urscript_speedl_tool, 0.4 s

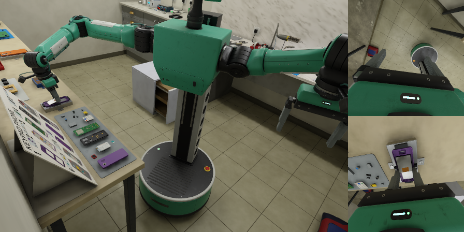R -545 614 939, 16 98 9, -69 5 73, 35. L 366 330 422, 0 100 0, -90 0 43, 110. Base. Camera 1521, 5 58 81, 100 -9 0

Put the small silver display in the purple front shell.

speedl(in_tool([0.003, 0.003, 0.004, 0.00, 0.00, 0.00]), a=5) # right
rq_move(189) # right
speedl(in_tool([0.000, 0.000, 0.000, 0.00, 0.00, 0.00]), a=5) # left
rq_move(0) # left
set_base([0.000, 0.000, 0.000])
